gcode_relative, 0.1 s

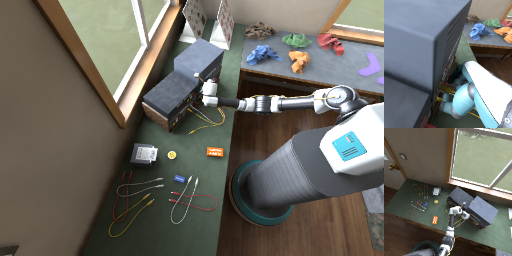R 465 -628 149, 29 -32 -90, -75 -67 0, 11, tips 17 28 106, 17 66 108, 7 43 74, -10 41 64, -21 39 58. Base. Camera 730 124 1054, -13 -46 -88, -98 20 3

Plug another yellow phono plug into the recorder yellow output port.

G91 G1 X-5.6 Y10.2 Z11.8 A0.0 B0.0 C1.0 S10.9
